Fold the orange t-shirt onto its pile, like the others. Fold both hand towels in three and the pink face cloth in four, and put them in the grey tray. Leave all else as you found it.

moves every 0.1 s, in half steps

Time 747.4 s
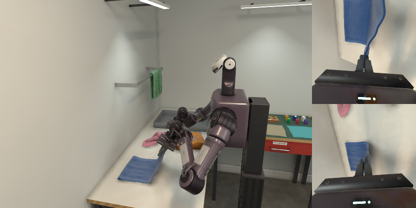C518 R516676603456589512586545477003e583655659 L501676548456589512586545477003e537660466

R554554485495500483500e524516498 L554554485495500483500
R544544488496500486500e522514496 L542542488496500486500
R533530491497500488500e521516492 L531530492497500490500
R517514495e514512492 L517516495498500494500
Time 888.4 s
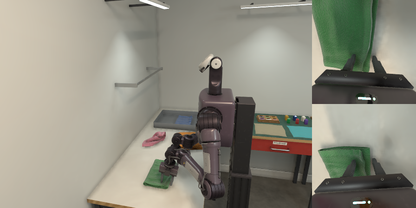C518 R521724593484599504595516474050e600675635 L509724549484599504595516473050e562675474

R502502500500500500493 L502502500500500500493
R500502500 L500502500
R496500501500500500487 L498502500500500500487
R494500501 L496502501
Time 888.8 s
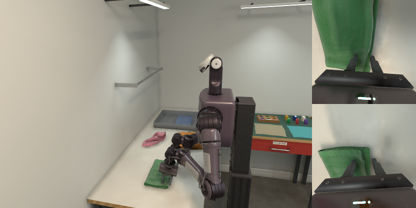C518 R521724593484599504595516474047e600675635 L509724549484599505595517473038e562676474

R494502501500502500484 L496502501500500498493
R498502500 L494502501
R498502500500500498494 L496504501500500500493
R495502503 L496504501
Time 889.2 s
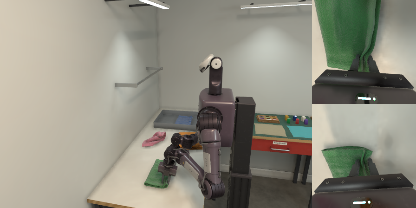C518 R520724594484599504595516473026e600676634 L507724549484599505595517473025e562676475

R494502501500500500493 L496504501500500498494
R494502501 L494504501
R497502503502500500493 L496504499500500500493
R497502503 L496504499
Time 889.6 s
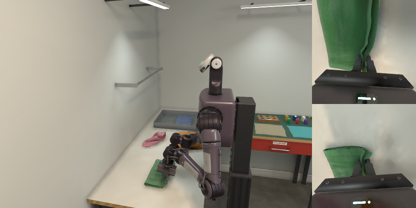C518 R518723594484599504595516473014e599676634 L506724550484599505595517473015e562676477

R497504503500500500494 L496504499500500498493
R495502503 L494504500
R495504503500500500495 L494506500498500500495
R493504504500500500495 L494504500498500500495
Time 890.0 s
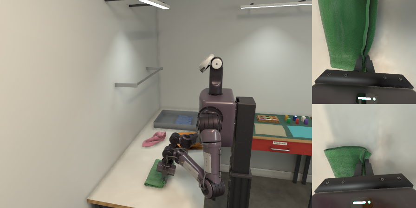C518 R518723594484599503595516473008e599676633 L505723550485599505595516473009e562677478

R494504501 L494506500498500500495
L494504500500500500495
hold
R499504502
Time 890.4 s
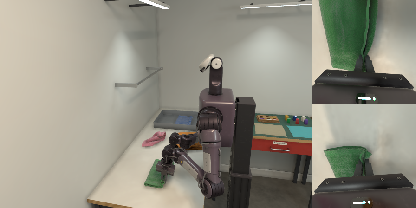C518 R517723594484599503595516473008e598677632 L505723550485599505595516473008e562677478

hold
hold
L498504499
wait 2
R497490503502500501500 L495492497499498504500
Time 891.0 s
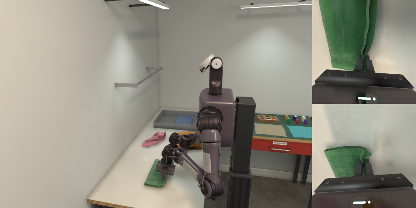C518 R517723594484599503595516473008e599677632 L505723550485599505595516473008e562677478

R491476504503500505500 L489478499500498508500
R481460505504500507500 L482464503501498510500
R477448506504500509500 L477450506501498512500
R470446510505498513500 L471446507503498514500
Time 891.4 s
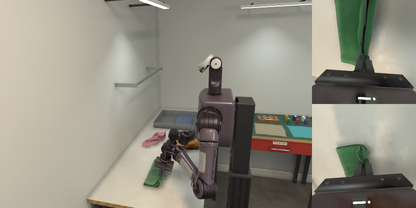C518 R512714596478597507594523474007e592674641 L500714551477597505594524475007e553675474

R464448511503498514500 L465448509503498514500
R460450512503500512500 L461452510503498512500
R458452513503500512500 L459452510503500512500
R460452512503498512500 L462452512503500512500
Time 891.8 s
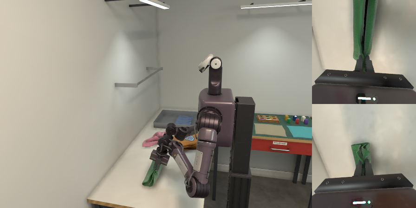C518 R502703599469595509591532476007e585672644 L491703554468595508591532476007e544673474

R463450509503498512500e466492511 L463450509503498514500
R465448509503500512500e462490512 L465448509503498512500
R465448509503500512500e465490507 L467448508502500510500
R467448508502500510500e468490504 L467446508503500512500
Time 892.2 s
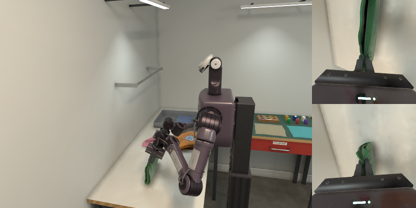C518 R494692601461592511589540477007e577670647 L483692556461592509589540477007e536672476

R471448507502498510500e470490504 L471446507503500512500
R479456505502500508500 L479456505502500508500
R485468504501500506500 L486468503501500506500e475492508
R493482504501500504500 L492482502
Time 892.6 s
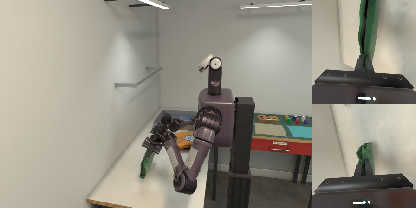C518 R489684602457590511587544478007e571668648 L478683557456589511586545478007e530669477

hold
R502498500500500502500
hold
hold
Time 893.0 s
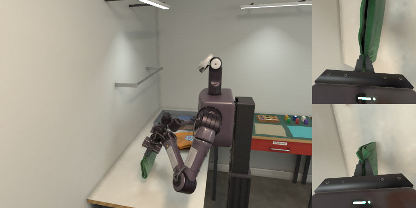C518 R489683602457589511587545478007e571668648 L478683557456589511586545478007e530669477

R502496500 L502498500
R502486500e500486498 L502486500e500486500
R502468500e501470498 L502468500e500470500
R504458499e501460498 L502458500e502460501
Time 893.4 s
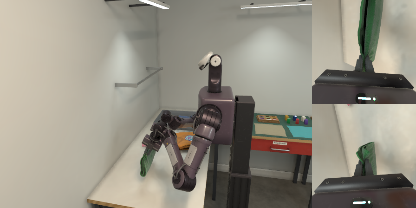C518 R489680602457589511587545478007e571664648 L478680557456589511586545478007e529666477

R504460499e501460498 L504460499e502460501
R502468500e501468498 L502468500e502468501
R502484500 L502484500e502486501
L502496500500500502500
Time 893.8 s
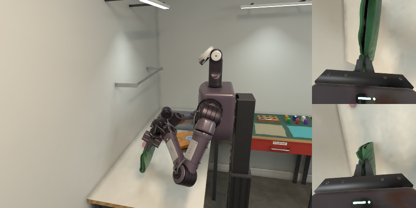C518 R489674602457589511587545478007e572657648 L478674557456589511586545478007e530659477

hold
hold
hold
hold
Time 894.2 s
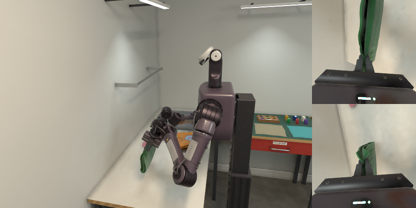C518 R489673602457589511587545478007e571658648 L478674557456589511586546478007e530659477

hold
hold
hold
hold
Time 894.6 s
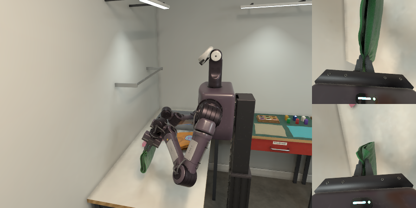C518 R489673602457589511587545478007e571658648 L478674557456589511586546478007e530659477

hold
hold
hold
hold
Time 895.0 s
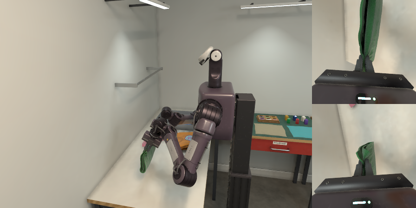C518 R489673602457589511587545478007e571658648 L478674557456589511586546478007e530659477

hold
hold
hold
hold
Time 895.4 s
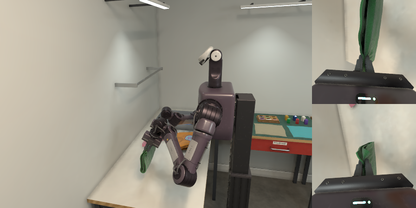C518 R489673602457589511587545478007e571658648 L478674557456589511586546478007e530659477

hold
hold
hold
B501494496
B502484489
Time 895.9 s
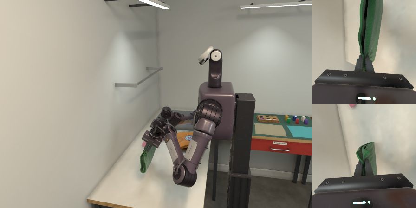C518 R490673603457589512587545477007e572658649 L478674558456589511586546478007e530659478

R502500506501500502500 B502471482
B503460475
B503451469
B503445464
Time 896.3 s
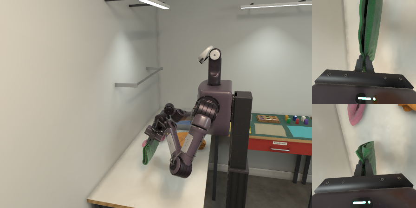C518 R496674627457589515584545471007e583658667 L482674583457589514584546472007e527659499

R504498499 B503443463
B504444463
B504446465
B503452469
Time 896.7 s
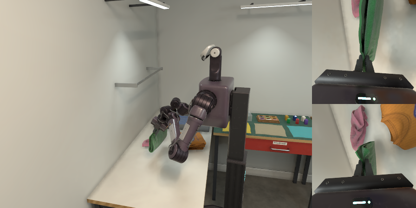C518 R511674663459589520581545462007e601657692 L492674621458589519580546462007e527659531

B503460474
B502470480
B501482487
B501492495
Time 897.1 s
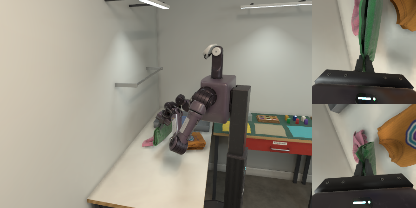C518 R521674681460589522578545457007e612657705 L499673640459589521578546457007e529659549

B504492495
B508483489
B513470480
B518458472
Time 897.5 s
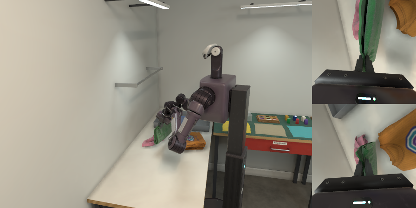C518 R524673690462589525577546455007e617658712 L500674650461589524577546455007e528659560

B521449467
B523445464
B523444463
B522445464
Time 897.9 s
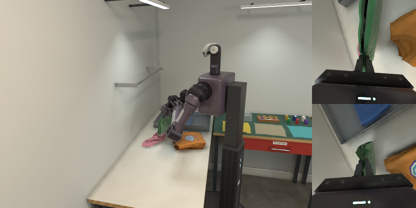C518 R538674727464589528571545446007e632657736 L510674690463589527571546446007e526659595

B520450467
B518457471
B515466477
B510477485
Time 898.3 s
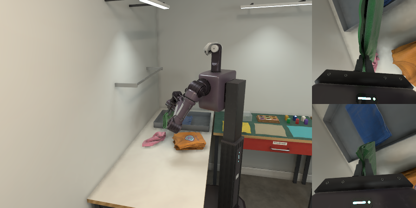C518 R552674754467589531566545440007e646657755 L521674720466589530566546440007e528659623

B505489493
hold
hold
hold
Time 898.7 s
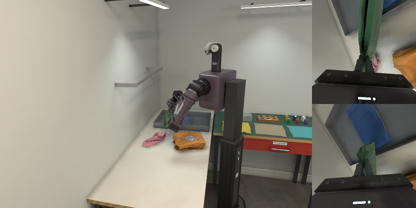C518 R554673756467589532565546439007e648657758 L522673722466589531565546440007e529659627

hold
hold
hold
hold
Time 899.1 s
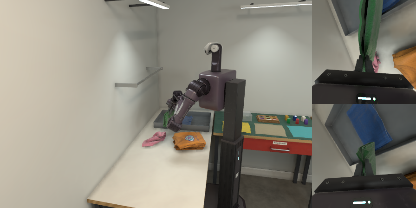C518 R554674757467589531565545439007e648658757 L522674723466589531565546439007e529659627

hold
hold
hold
hold
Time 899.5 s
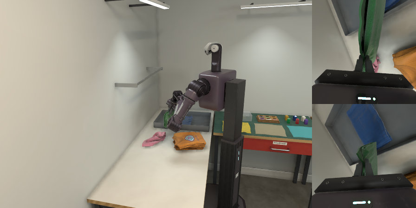C518 R554673757467589531565545439007e648657757 L522674723466589531565546440007e529659627

R497498511500498500500 L501498510500498500500
R492498524500496500500 L499498520500496500500
R488500536500494500500 L496498531500494500500
R483498549500492500500 L495498538500492500500
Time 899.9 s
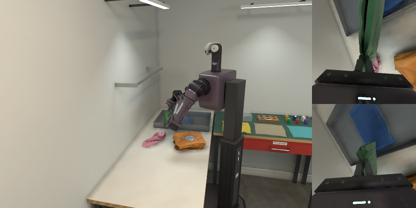C518 R552673762466589530567545441007e647660753 L522674727465589530567546442007e529659632

R480498552501490501500 L496498542500490500500
R480498552501490501500 L494498541500490500500
R480498552500490500500 L493496539500490500500
R479496550500490500500 L492498541500490500500
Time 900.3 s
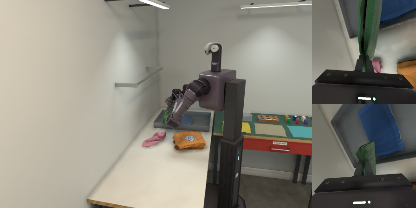C518 R547673774464589527572545447007e640665743 L520673737463589527572545447007e528658643

R479498550501490501500 L493498542501490501500
R477498552501490501500 L493498542501490501500
R477498549500488500500 L492498541500490500500
R474496549501488501500 L489498541500488500500
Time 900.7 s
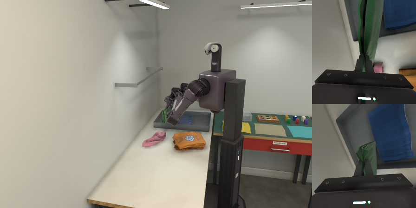C518 R542673786462589523576545453007e629666735 L518674746461589524575545453007e529656653

R474498549503490500500 L489496541501488499500
R473498547503490500500 L489498541503490500500
R473496547501490501500 L489498541501492501500
R473496547500492500500 L487498539500492500500
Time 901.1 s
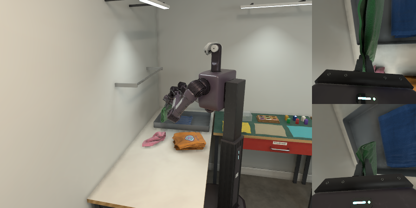C518 R535674797460589521579545459007e617663733 L515673756459589521579546459007e531654662

R473498547500492500500 L487498539500490500500
R473498547501492501500 L489498541501490501500
R473498547501492501500 L489498541503492500500
R472498546503490500500 L486500541501492499500
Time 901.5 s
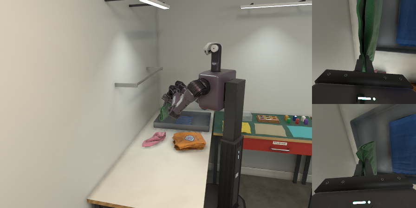C518 R529674808458589518582545464007e606656736 L512674766458589518581546464007e534650672

R469498546503490500500 L485500539500490500500
R467498544500490500500e454450530 L483498538501488501500
R466500543500488500500e455446531 L479500536501488501500
R463500537503488500500 L475502535500488500500
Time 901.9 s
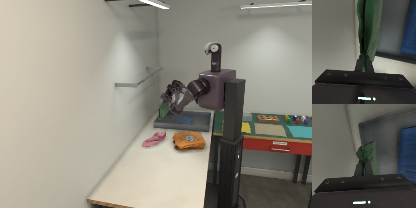C518 R521674819457589514584545471007e597647742 L507674775457589514584546471007e538644681

R459506530503490500500 L471508527501490499500
R457514524 L465514519
R458526517501498501500 L466526513501498501500
R466534513 L469534510501498501500
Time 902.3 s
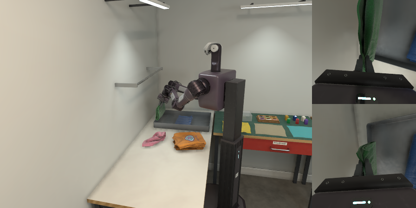C518 R512678825456589512586545475007e592637748 L500678781456589512585545475007e542640687

R479532506 L476534506
R490524501 L486524502
R500512497500498500500 L494510497
L499500496
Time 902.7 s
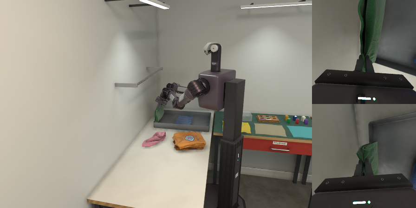C518 R508684827456589512586545476007e591633750 L496684783456589512586546475007e543639689

hold
hold
hold
hold
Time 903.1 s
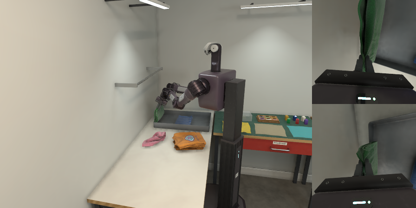C518 R508684827456589512586545476007e591633751 L496684783456589512585546475007e543638689

L500496494500498500500
R503496494
L500496494
hold
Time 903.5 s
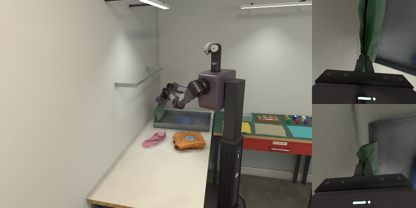C518 R508684827456589512586545476007e591634750 L496684782456589512586546476007e543638689

hold
hold
R497502500 L494504497
R493508501501498501500 L490512498503498500500
R494520500503498503500 L492522500e498496504
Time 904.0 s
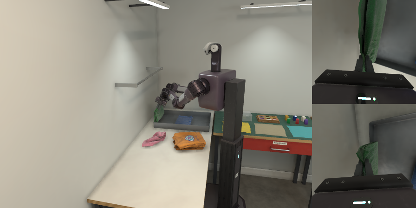C518 R507685827456589512586546476007e591632752 L495686783456589512586546476007e543638690

R499530499 L497530497501498501500e499498501
R509532495 L506532495
R520526492501500499500 L519530494501500499500e503504497
R526528490500500497500 L524528491500500497500
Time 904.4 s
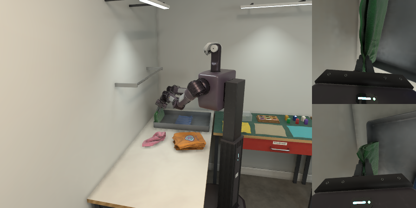C518 R508693827456589512586546477007e592634751 L496693783456589513586546477007e543640688

R529526490499500496500 L524526488499500496500
R530528488 L527526488e506506497
R530524491502500496500 L530526488500500497500e503508494
R530524488 L529524487499498496500e504508496
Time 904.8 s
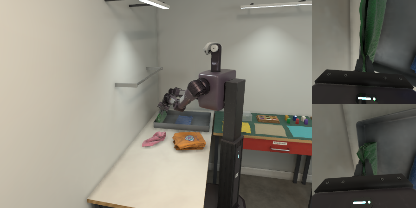C518 R514699826458590512587544476007e594639749 L502700781458590512587544476007e544643686

R530522488499498496500 L529522490500498494500e506506497
R530524488 L529524490e506506497
R531522493500500497500 L529522490500500497500e506504497
R531526490 L530524488e507506499
